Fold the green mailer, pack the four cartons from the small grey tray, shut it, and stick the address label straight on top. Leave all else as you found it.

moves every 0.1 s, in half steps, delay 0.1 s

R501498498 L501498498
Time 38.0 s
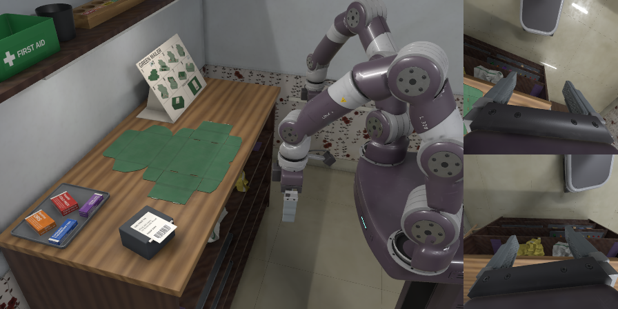C535 R572690573500600500491500400094e593582530 L534674437500600500490500400094e580572410

R502492496 L501494498
R502478496e501482498 L502480496e501482498
R501460498e501464498 L502462496e501464498
R501448498e501454498 L502450496e503454499
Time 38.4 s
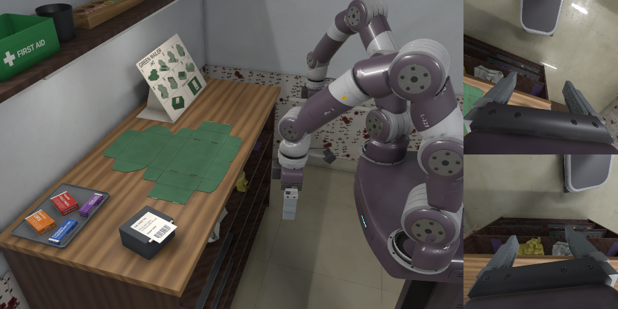C535 R573687572500600500491500400094e593580529 L534672437500600500490500400094e580571410

R502450496e501454498 L501450498e503456499
R501452498e501456498 L501452498e503456499
R501462498e498460504 L501462498e496458503
R501478498e496472507 L501478498e493470505
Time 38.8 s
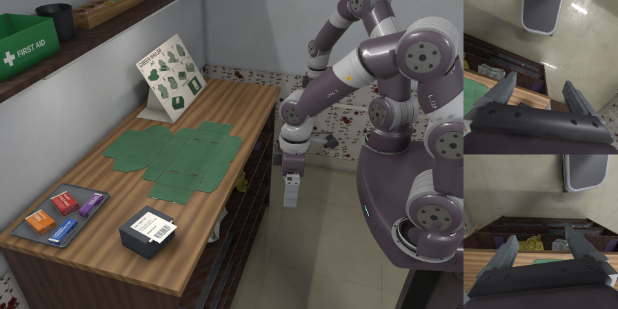C535 R572677573500600500491500400094e593571529 L534661437500600500490500400094e581562409

L501494498
hold
hold
hold
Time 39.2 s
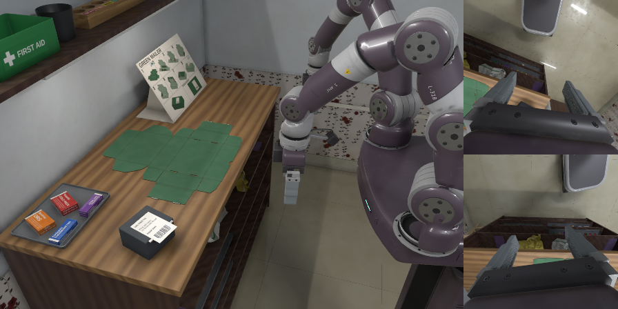C535 R572676573500600500491500400094e593567530 L534660437500600500490500400094e579558410

hold
B502497499
B507491497
B513483494
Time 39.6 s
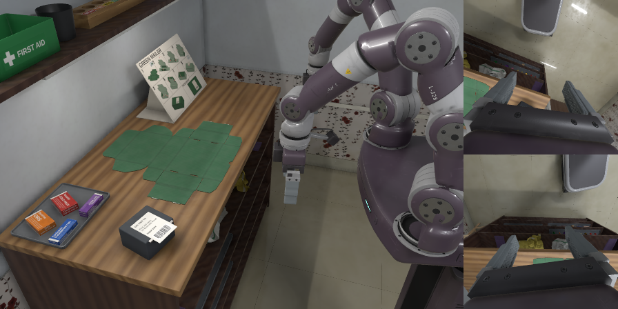C535 R573675573500600500491500400094e593567530 L534660438500600500490500400094e579558410

B519475490
B525467487
B530460485
B535454483
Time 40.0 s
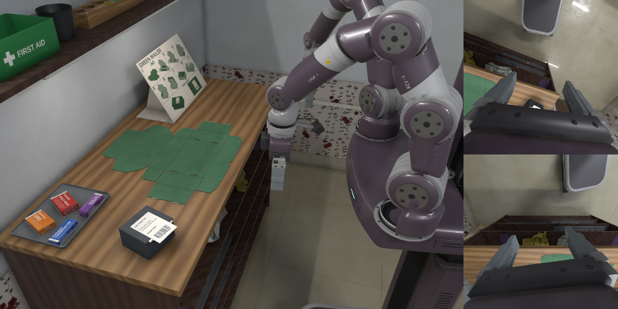C535 R569675587500600501487501401094e589567541 L526660452500600501487500401094e572558422

B538450482
B540446480
B542444479
B543443479
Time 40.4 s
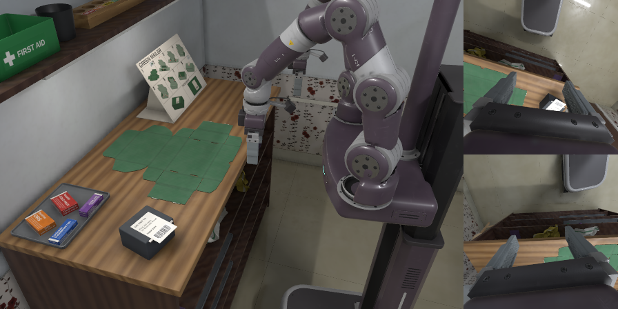C535 R563675613500600500482500402094e581567565 L513660481500600500482500402094e558558446

B542444479
B540446480
B538449481
B535453483
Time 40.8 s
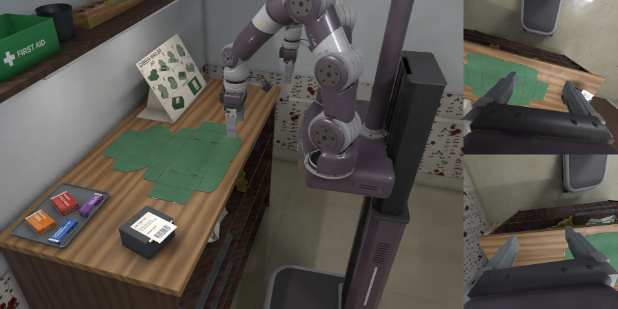C535 R559676641500600500476500403094e573567592 L500660513500600500476500403094e543558475

B531458485
B527465487
B521473489
B515481493
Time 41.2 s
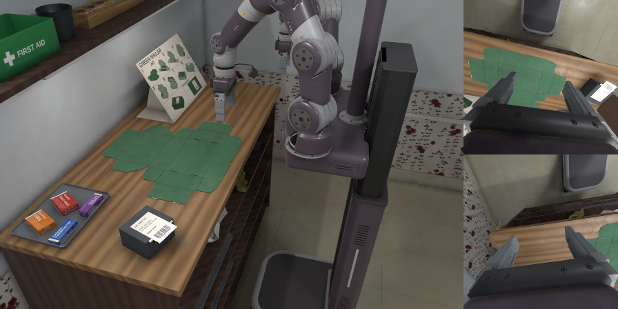C535 R557676662500600500472500404094e569567613 L493660536500600500472500404094e534558498

B508489496
hold
hold
hold
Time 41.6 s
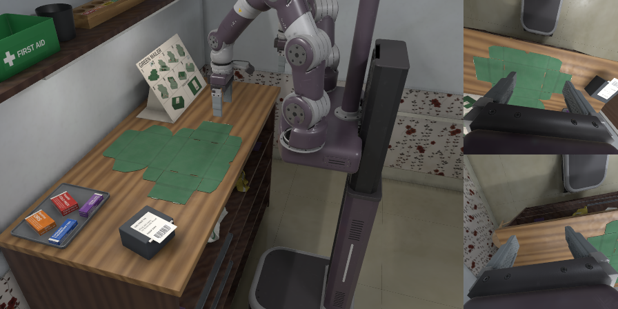C535 R556675666500600500471500404094e568567620 L491660541500600500471500404094e531558505

hold
hold
hold
hold
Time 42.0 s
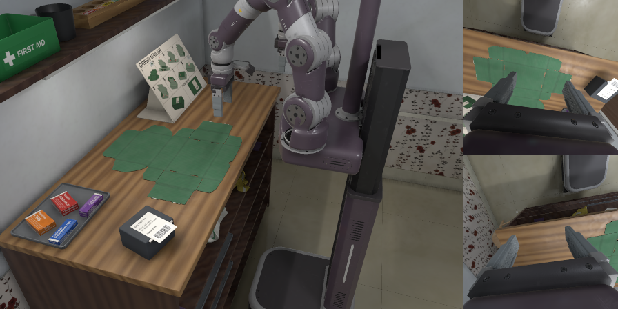C535 R556675666500600500471500404094e568567620 L491660541500600500471500404094e531558505

hold
R453514477501500503460 L471546516
R402532459501500503460 L440594536
R376542452501500503460 L423618547500502500500
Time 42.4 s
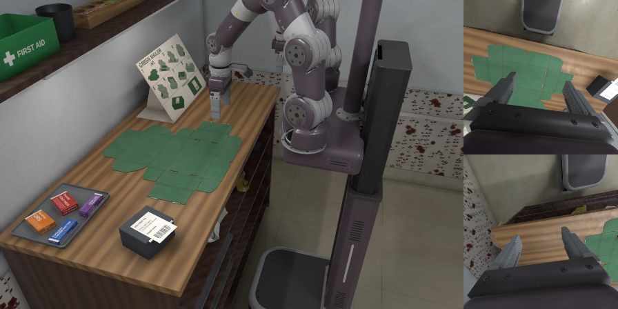C535 R551677663499600500471500404065e566568620 L488666543500600500471500404094e528560508

R373540453503500504460 L418618547
R377540450502502505460 L424616546
R381538448501502507500 L429616544
R382538449501500507500 L429616544
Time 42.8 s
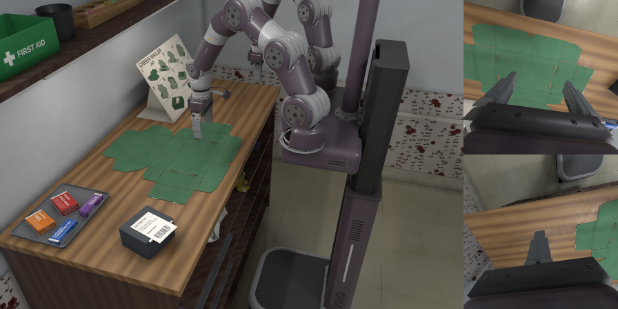C535 R524687654498600501470501405000e551572619 L472691554501600499470500405094e508577523

R380538450501500507500 L432620543503502504500
R378540449501500507500 L454628527
R378540449501500507500 L479630509
R378538449501500507500 L496586500
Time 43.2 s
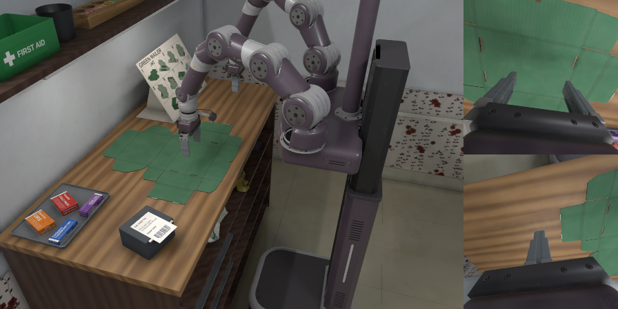C535 R499695644495600502470501405000e536580616 L460717561501600499469499405094e494602533

R378538449501500507500 L501532498
R380538450502502508500
R379540451 L503498499502500501500
R379542451501500507500
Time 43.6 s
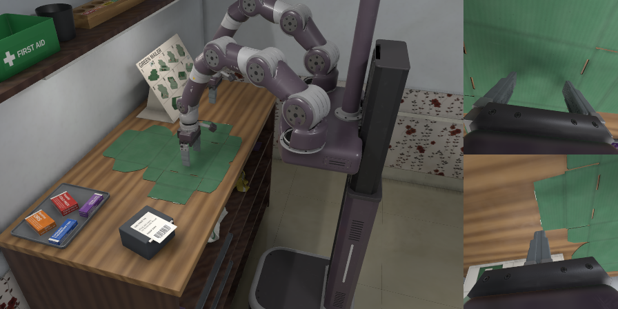C535 R474704633492600503469501405000e520592611 L460724561500600500469500405094e492611535

R386552455501500507500
R426582470
R472606485 L502498496
R497578496
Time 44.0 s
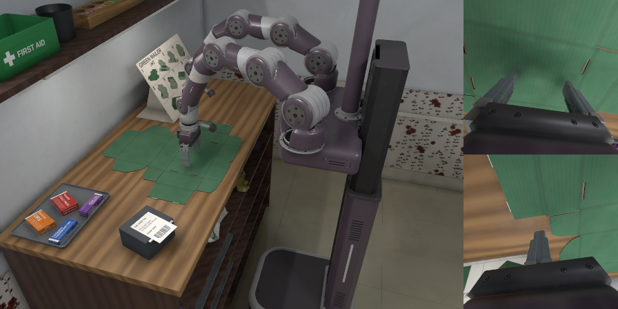C535 R454718626490599504469500405000e508610606 L460725561500600501469500405094e492611535

hold
R501500498
hold
hold
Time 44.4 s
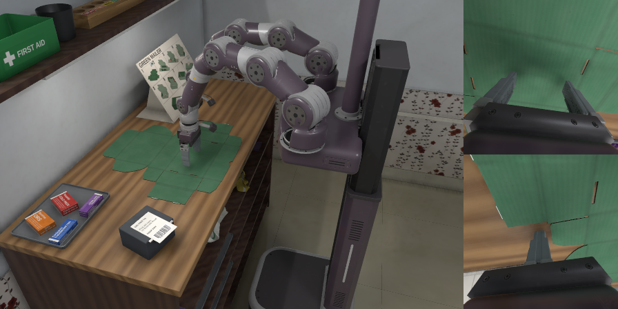C535 R454725626489599504469500405000e506618606 L460725561500600500469500405094e492610535

hold
hold
hold
R503496499 L503496499
R504494497 L504496497
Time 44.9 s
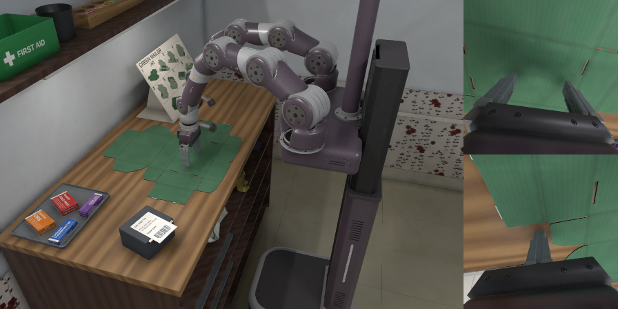C535 R454725626489599504469500405000e506618606 L460725561500600500469500405094e492611535

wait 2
L501498498
hold
R499504497498500495500 L502504501
R496512498494498481500 L504518502
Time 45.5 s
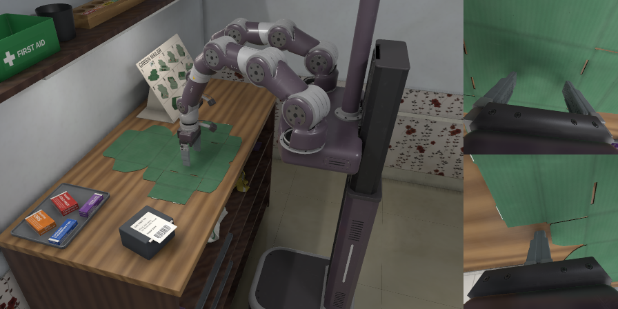C535 R454725626489599504469500405000e506618606 L460724561500600500469500405094e492610535

R497516496493498478500 L503526504498498499500
R498516495 L501524503
R500512496 L501516498
hold
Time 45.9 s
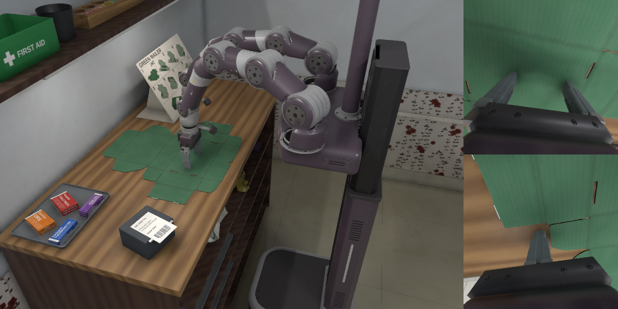C535 R453728625500600500470500405000e504627606 L460728562501600500470500405093e492614536

hold
hold
hold
hold
R499502493505500512500
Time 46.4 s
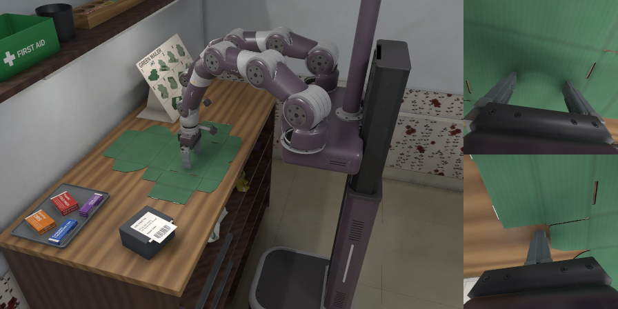C535 R454728625499600500470500405000e504627606 L460728562500600500470500405093e491615536

R496498486508500523500 L502510496
R494498481506500519500
R494498481
R497492485
